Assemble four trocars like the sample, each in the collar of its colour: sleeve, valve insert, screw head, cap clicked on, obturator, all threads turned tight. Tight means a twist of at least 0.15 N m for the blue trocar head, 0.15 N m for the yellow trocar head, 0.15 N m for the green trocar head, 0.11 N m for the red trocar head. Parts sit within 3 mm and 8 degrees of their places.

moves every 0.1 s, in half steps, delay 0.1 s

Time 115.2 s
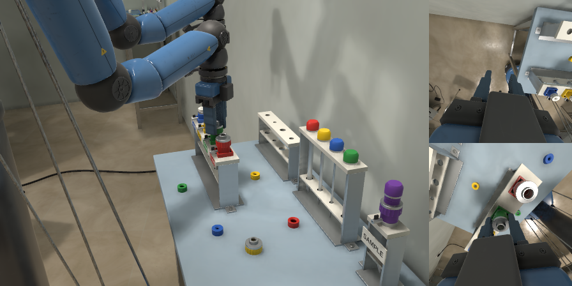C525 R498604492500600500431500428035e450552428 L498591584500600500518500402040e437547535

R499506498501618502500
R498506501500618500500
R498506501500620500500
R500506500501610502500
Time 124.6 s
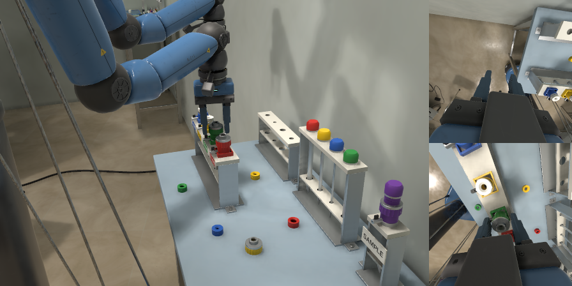C525 R498605492500600500596500529045e450552428 L498591584500600499518500402040e437547535

R500500500500384500500
R500500500500382500500
R500498500500382500500
R500498500499384498500
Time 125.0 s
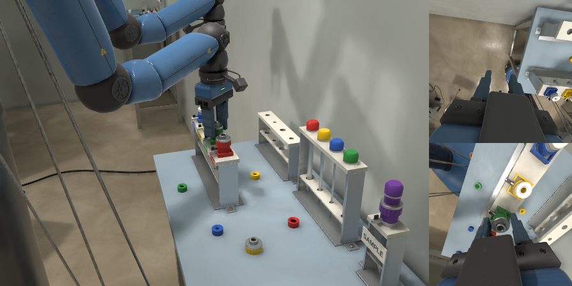C525 R498605492500600500538500593045e450552428 L498591584500600499518500402040e437547535

R500500500499384498487
R499500498500382500500
R499500498500390500500
R500500500500432500500
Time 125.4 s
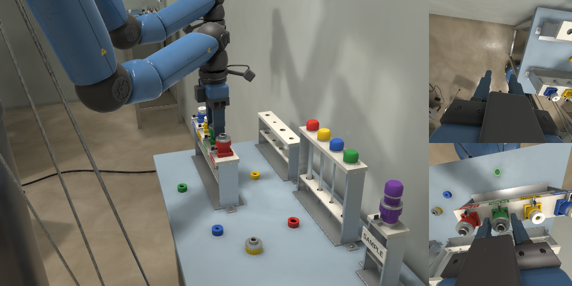C525 R498605492500600500452500588045e450552428 L498591584500600499518500402040e437547535

R498500501500486500500
R500498500500546500500
R500498500500594500500
R500498500500614500494
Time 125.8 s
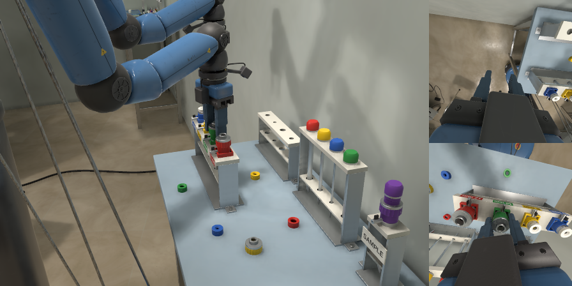C525 R497605492500600500458500591036e450552428 L498591584500600499518500402040e437547535

R500498500500616500500
R500500500500618500500
R500500500500618500500
R500498500500616500500
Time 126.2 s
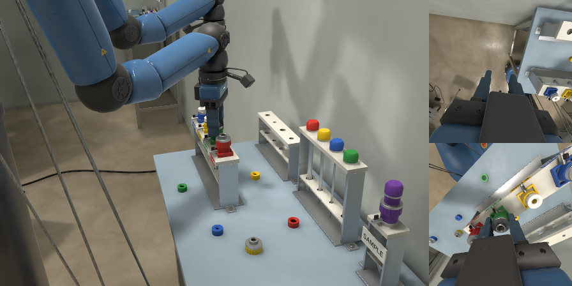C525 R498605492500600500544500590036e450552428 L498591584500600499518500402040e437547535

R500498500500616500500
R500498500500618500500
R500500500500618500500
R500500500500618500500
